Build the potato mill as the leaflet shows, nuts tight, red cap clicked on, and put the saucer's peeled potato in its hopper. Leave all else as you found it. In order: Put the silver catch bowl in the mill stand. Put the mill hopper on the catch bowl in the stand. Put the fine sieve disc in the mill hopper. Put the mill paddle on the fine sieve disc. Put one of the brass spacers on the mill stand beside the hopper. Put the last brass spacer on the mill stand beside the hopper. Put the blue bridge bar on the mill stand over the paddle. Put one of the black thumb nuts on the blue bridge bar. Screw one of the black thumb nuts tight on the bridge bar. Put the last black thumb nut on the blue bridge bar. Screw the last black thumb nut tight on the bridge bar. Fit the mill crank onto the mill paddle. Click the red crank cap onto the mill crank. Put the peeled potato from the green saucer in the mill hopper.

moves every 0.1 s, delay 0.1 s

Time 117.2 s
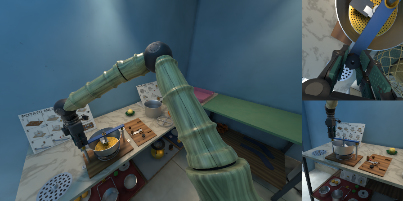C526 R399618353500600499576499435026e505505357

R501499500501548499500
R501499500501530499500
hold
hold
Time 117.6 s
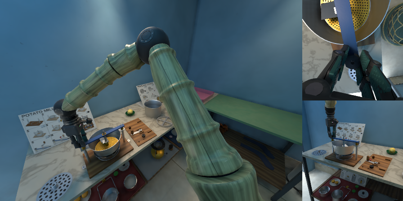C526 R399618353500600499522499402026e500497348

hold
R500500500500500500500
hold
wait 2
R501499500500499500513
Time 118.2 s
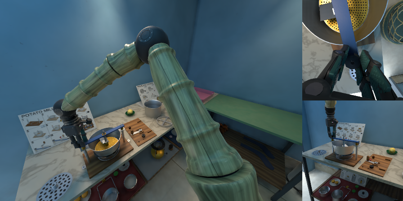C526 R398618353500600499520499402026e500497347

R501499500500494499500
R500499500500477499500
R500500500500460500500
R500500500500452500500
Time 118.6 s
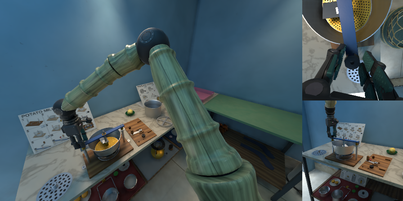C526 R399618353501600499535499406040e501499350

R500500500499449500500
R499500499499449500500
R499501500500449500500
R500500499500449500500
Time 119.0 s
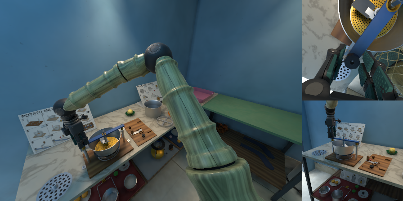C526 R399618353501600499590499457040e506509360

R500500499499449500500
R500500500499449500500
R500500500500449500500
R500500499500449500500
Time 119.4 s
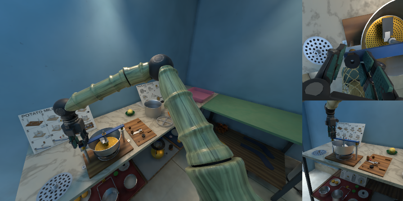C526 R399618353501600499594500533040e510519368

R499500499500449500500
R499501499500448500500
R500501500499449499500
R500500500499449499500
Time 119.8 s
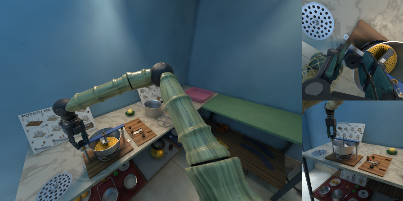C526 R399618353501600500543500590040e511527373

R500500499500449500500
R500500499500450500500
R500500499499450500500
R499500500499449500500
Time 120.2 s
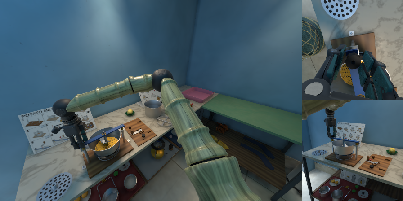C526 R399618353501600500467500594040e512535377

R500500500500449500500
R500500500500449500500
R500500499500448500500e501518506
R500500499500448500500
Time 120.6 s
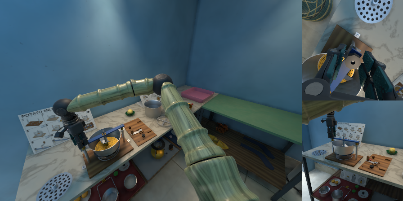C526 R399618353501600500410501544040e513542379

R500500500500449499500
R499499500499449499500
R499500499499449500500
R500501500500449500500
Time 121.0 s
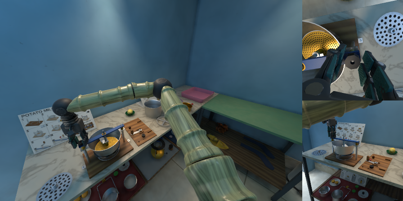C526 R399617353501600499406501467040e513548382

R501501500500453500500
R500500499500471500500
R499499499500490500500
hold
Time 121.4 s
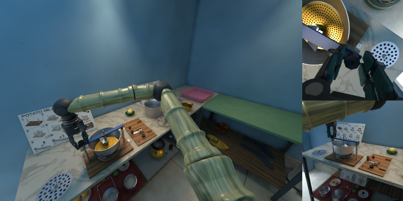C526 R399618353501600500444500417040e514552383

hold
R500500500500500500478
hold
hold
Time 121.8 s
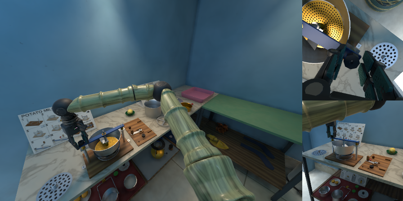C526 R399618353501600499446500416035e513552383

hold
R500500499500504500500
R500500499500522500500e500499500
R500500499500541500500
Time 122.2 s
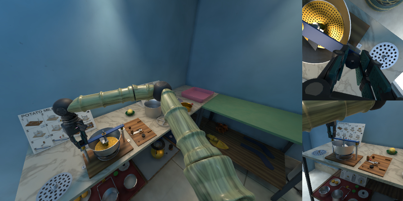C526 R399618353501600500443500418027e514551382

R499500499501550500500
R499500499501552500500
R500500499501551500500
R500500499501551500500
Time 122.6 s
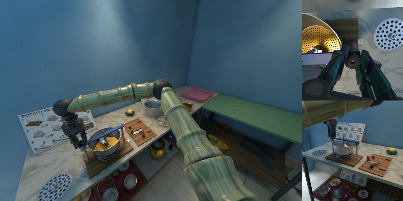C526 R399618353501600499404501473027e513548381

R500500499501551500500e499488496
R500500499501551500500
R500500499501551500500
R500500499501551500500
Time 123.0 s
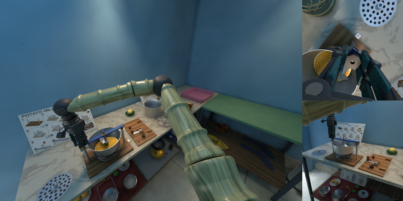C526 R399618353501600499413501549027e513542380

R500500499501551500500
R500500499501551499500
R500500499501551499500
R500499499501551500500
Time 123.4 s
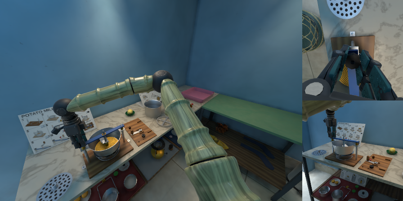C526 R398618353501600499473501596027e512535377

R500499499501551500500
R500499499501551500500e496483491
R500499499501551499500
R501499499501551499500
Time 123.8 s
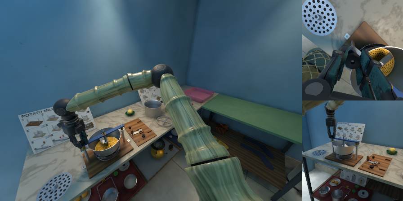C526 R398618353500600499549501587027e511528373

R501499499501552499500
R501499499501551499500
R500499499501551499500
R500499499501551499500
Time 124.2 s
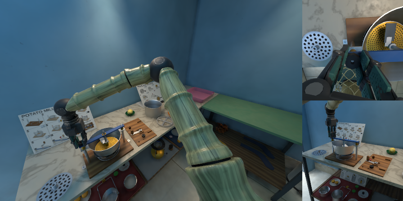C526 R398618353500600499596500527027e510519368

R500499499501551499500
R501499500501551499500
R501499500501551499500
R501499500501551499500
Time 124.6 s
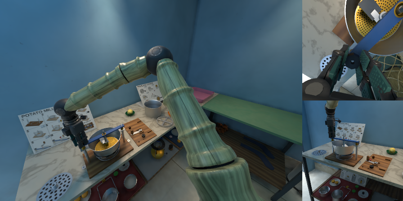C526 R398618353500600499587500451027e506509360

R500499500501551499500
R500499500501548499500
R500499500501530499500
R501499500500510499500
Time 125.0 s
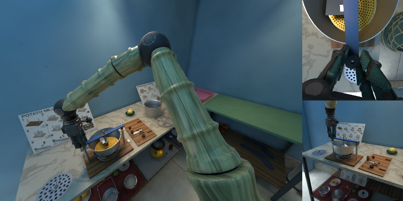C526 R398618353500600499529499404027e501499350

hold
hold
R500500500500500500500
hold
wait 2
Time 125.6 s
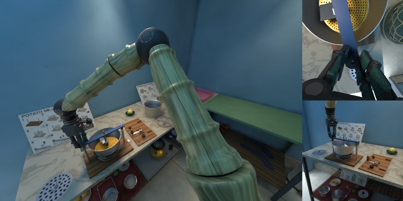C526 R398618353500600499520499402027e500498348

R500499500500499500513
R501499500500494499500
R501499500500477499500
R499500500500460500500
R500500500500452500500
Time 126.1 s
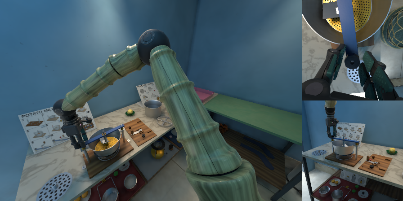C526 R399618353501600500536499407040e502500351

R500500500499449500500
R500500499499449500500
R499501500500449500500
R500500500500449500500
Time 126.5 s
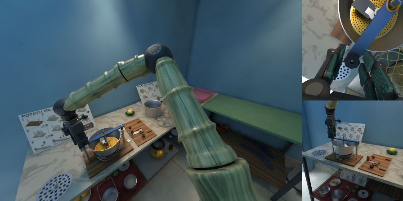C526 R399618353501600499590499457040e506510361

R500500499500449499500
R500500499499449499500
R499501499499449500500
R500501500499449500500
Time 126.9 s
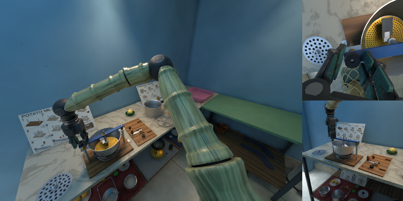C526 R399618353501600500594499533040e509519368

R500500500500449500500
R499499499500449500500
R500500499499449500500
R500500500499449500500
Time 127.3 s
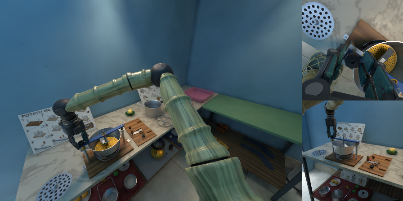C526 R398618353501600500543500590040e511528373

R500500500500449500500
R500500499500449500500
R499500499499449500500
R500501500500449500500
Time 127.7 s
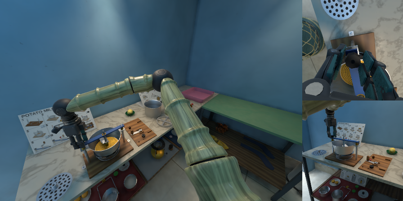C526 R399618353501600500467500594040e513535377

R500500500500449500500
R500500499500449499500e500518506
R499500499500448499500
R500501500499449500500
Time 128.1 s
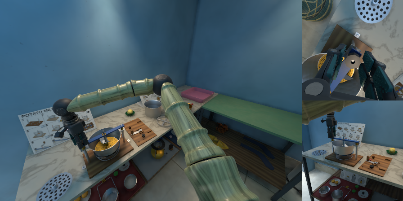C526 R399618353501600500410501543040e513543380

R500500500499449500500
R500500499500449500500
R499500499500449500500
R499500499500449500500
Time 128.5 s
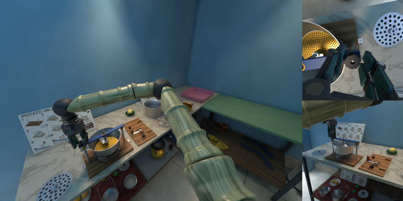C526 R399618353501600500406501467040e513548382

R500500500500453500500
R501500500500471500500
R500500500500490500500
hold
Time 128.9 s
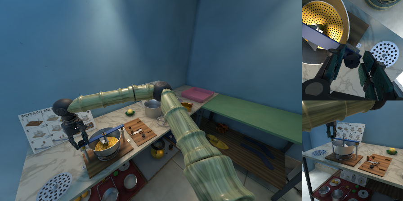C526 R399618353501600500444500417040e514552383

hold
hold
hold
R500499500500500500477
hold
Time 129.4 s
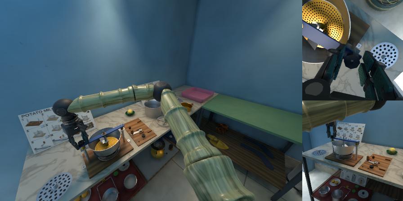C526 R399618353501600500445500416040e514552383

hold
hold
R500500498500512500500e499501500
R500500498500533500500
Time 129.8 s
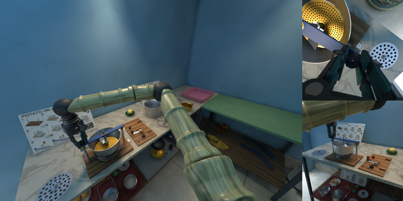C526 R399618353501600500444500417027e514552383

R500500499500547500500
R500500499500551500500
R500500499500551500500
R500500499501551500500e499489497
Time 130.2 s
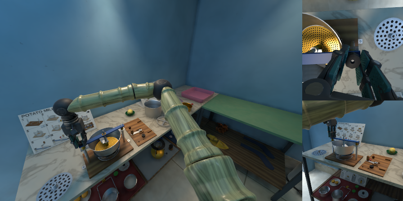C526 R399618353501600499404500473027e514549382

R500500499501552500500
R500500499500551500500
R500500499500551500500
R500500499501551500500
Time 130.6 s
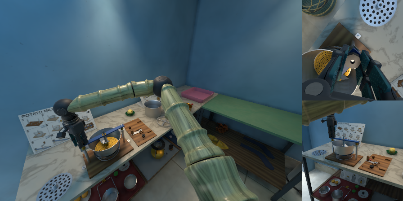C526 R399618353501600499413501549027e513544380

R500500499501551500500
R500500499501551500500
R500500499501551500500
R500500499501551499500
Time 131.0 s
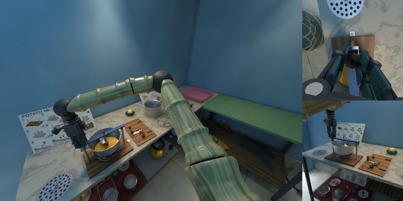C526 R399618353501600499473501596027e513537377

R500500499501551499500
R500500499501551500500
R500500499501551500500e496484491
R500500499501551499500
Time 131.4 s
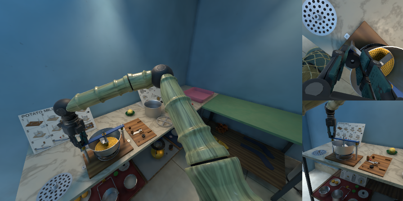C526 R399618353501600499549501587027e512529374

R500500499501551499500
R500500499501551499500
R500500500501551499500
R500500500501552499500
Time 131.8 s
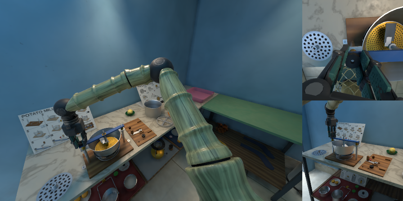C526 R398618353500600499596500528027e510521369

R500500500501552499500
R500500500501551499500
R500499500501552499500
R500499500501553499500
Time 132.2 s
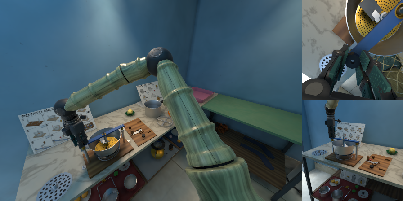C526 R398618353500600499588500453027e507511362

R501499500501546499500
R500500500500500500500
hold
hold
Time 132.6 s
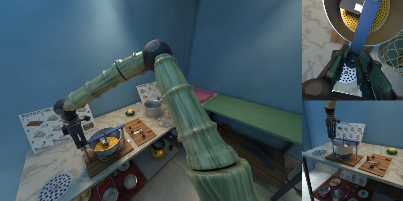C526 R399618353500600499570499429027e505505357

hold
hold
R500500500500499500522
hold
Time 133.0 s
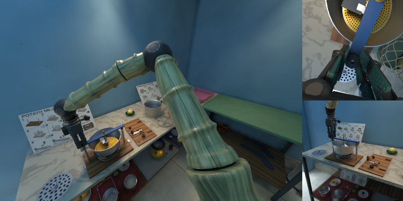C526 R398618353500600499571499429026e505506358

hold
hold
hold
R500490500
